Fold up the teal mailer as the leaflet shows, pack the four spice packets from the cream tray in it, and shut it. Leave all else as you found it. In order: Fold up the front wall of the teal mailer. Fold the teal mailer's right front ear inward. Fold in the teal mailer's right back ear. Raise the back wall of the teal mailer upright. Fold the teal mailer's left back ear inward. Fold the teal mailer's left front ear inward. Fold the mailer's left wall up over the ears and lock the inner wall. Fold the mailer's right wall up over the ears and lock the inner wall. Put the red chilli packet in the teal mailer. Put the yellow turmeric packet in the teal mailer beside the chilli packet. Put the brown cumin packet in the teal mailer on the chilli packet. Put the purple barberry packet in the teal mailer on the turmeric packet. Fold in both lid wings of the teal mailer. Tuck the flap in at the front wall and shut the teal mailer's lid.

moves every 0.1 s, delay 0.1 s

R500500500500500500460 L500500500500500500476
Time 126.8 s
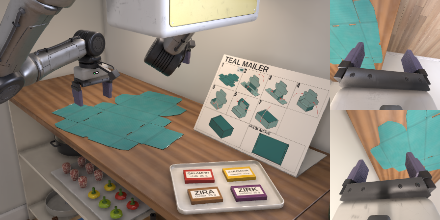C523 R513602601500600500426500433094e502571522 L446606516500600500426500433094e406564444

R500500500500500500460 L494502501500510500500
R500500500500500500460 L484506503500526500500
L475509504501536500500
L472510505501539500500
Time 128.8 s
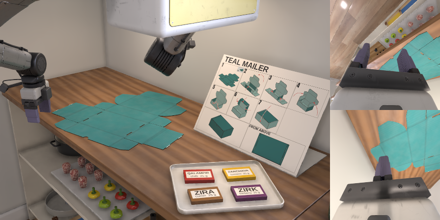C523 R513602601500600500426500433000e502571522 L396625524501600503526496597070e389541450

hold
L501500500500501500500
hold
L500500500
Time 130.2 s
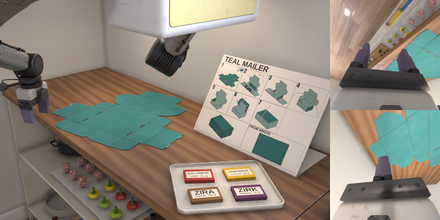C523 R508603605497600505418500443000e503572522 L395625524501600503530496595070e388541450

R479505509504513505500e504502500
R478505509504514506500e504503501
R476505509503516507500e505503501
R474506508502517509500e506503501
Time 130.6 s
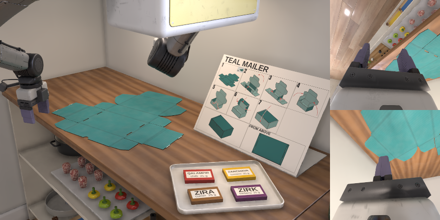C523 R499605608491599512409497459000e505573523 L395625524501600503530496595070e388541450

R471507507502518510500e506503500
R469508505501519510500e506504499
R468509503500520511500e507504500
R468510501498521513500e507504500
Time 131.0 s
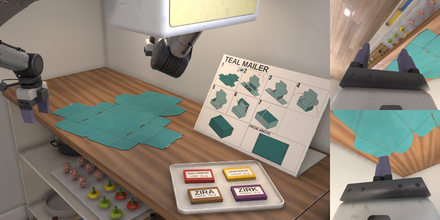C523 R487608611482597517402484485000e507574523 L395625524501600503530497595070e388541450

R467510499496522514500e507503500
R465511496495523514500e507504500
R463511494494523514500e508504499
R461511491492523515500e509505499
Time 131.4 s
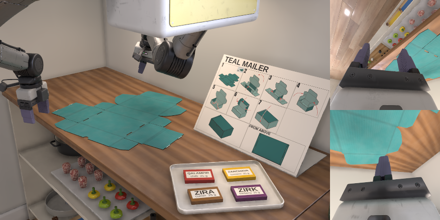C523 R473613610470593519407466517000e510576523 L395625524501600503530496595070e389541450

R458509488492522517500e510505500
R453507484492519518500e511505499
R447503479492515518500e511504501
R442497476495509516500e510503504
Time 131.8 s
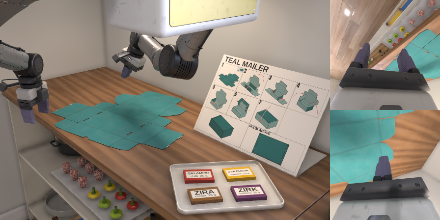C523 R455616605454587519427451547000e514577523 L395625524501600503530497595070e389541450

R443491475500502513500e509502506
R448487474504495510500e508500509
R453487472506491508500e507499510
R458490469507490506500e506499510
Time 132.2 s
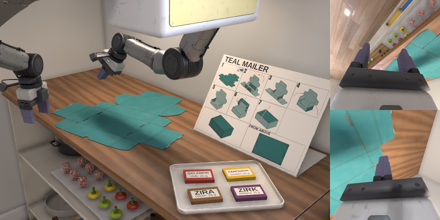C523 R433613594441578520436440548000e517578527 L395625524501600503530497595070e389541450

R462495466506490505500e506499510
R468499464504489505500e506499509
R474503464503490505500e506499509
R478506463502490504500e506499508
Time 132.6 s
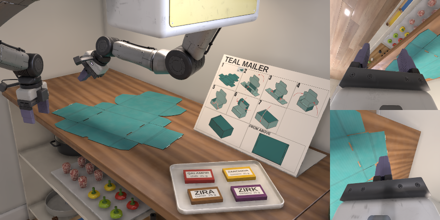C523 R418611580433572516435432535000e519577530 L395625524501600503530497595070e388541450

R483509463501491503500e506499508
R488511465501492502500e506499507
R493512468500493501500e506499507
R495512470499493501500e505499506
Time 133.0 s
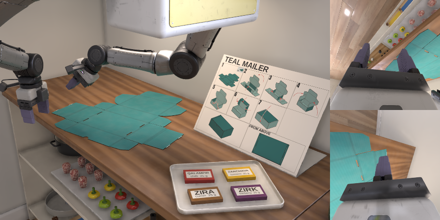C523 R412615565429570510434429526000e521577533 L395625524501600503530497595070e388541450

R497512474499494501500e505499506
R499512477499495501500e504499505
R500511481499496500500e504499504
R501509485499497500500e503499503
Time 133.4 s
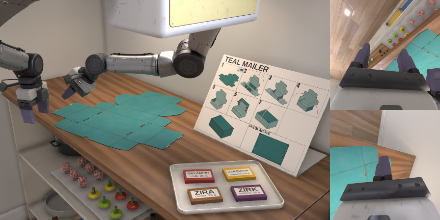C523 R411621554428569503433429522000e523577535 L395625524501600503530497595070e388541450

R501507488e502499502
R501505492500498500500
R501503496
hold
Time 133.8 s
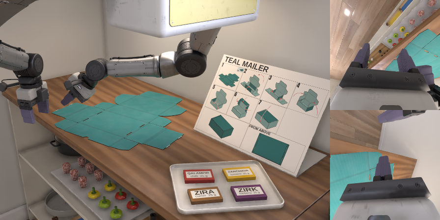C523 R411623550428569501432429521000e524576536 L395625524501600503530496595070e389541450

hold
B499500498
B495500487
B488500469
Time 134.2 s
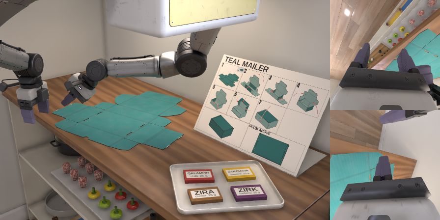C523 R413623551428569502433429521000e525576535 L396625525501600503531497595070e389541451

B480500451
B475499440
B474498436
R500500499 B476497439
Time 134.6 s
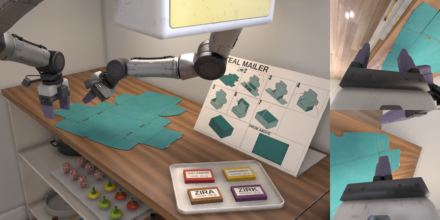C523 R437623559429569513437429532000e545576525 L416625535502600503545496589070e397541464

B480497449
B486497465
B494498484
hold
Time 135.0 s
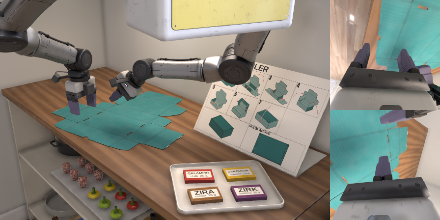C523 R455624562431569521441429538000e558576517 L432625541502600503555497584070e405541473

hold
hold
hold
hold
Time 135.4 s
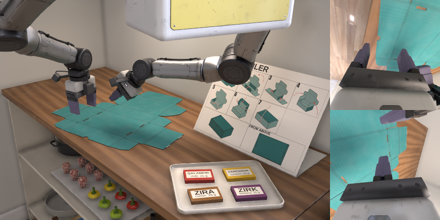C523 R454623562431569520441429538000e558576518 L431625542502600503555497584070e404541472

hold
hold
hold
R500502500 L500502500
R500509500e500509500 L500509500e500509500
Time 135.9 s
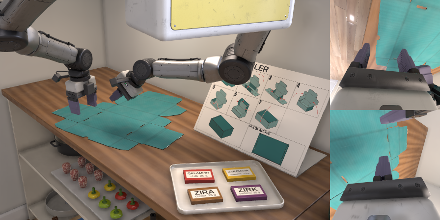C523 R454624562431569520441429538000e558576518 L431625542502600503555496584070e404541472

R500518500e500518500 L500518500e500518500
R500525499e500524500 L500525499e501524500
R500526500e499523499 L500526500e502524500
R500525500e499522499 L500526500e502524500
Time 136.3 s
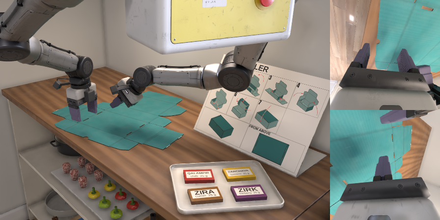C523 R454633562431569520440429538000e557584517 L431635542502600503555497584070e405550473

R500520500e500521500 L500521500e500521500
R500512500e502519501 L501512500e497515499
hold
hold
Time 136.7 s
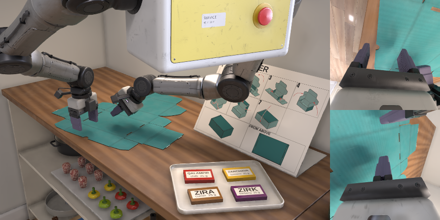C523 R454639562431569520441429538000e558592518 L431640541502600503555497584070e404557472

hold
hold
hold
R500511501 L499511502
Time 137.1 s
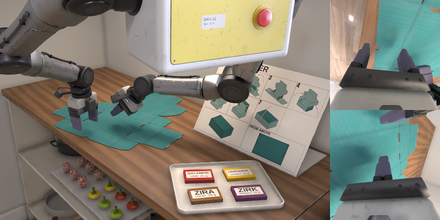C523 R454638562431569520441429538000e558592518 L431640542502600503555496584070e404556472

R500521503 L499521504
R500523503 L500524502
R500517501 L501519501
R501514500 L501513502
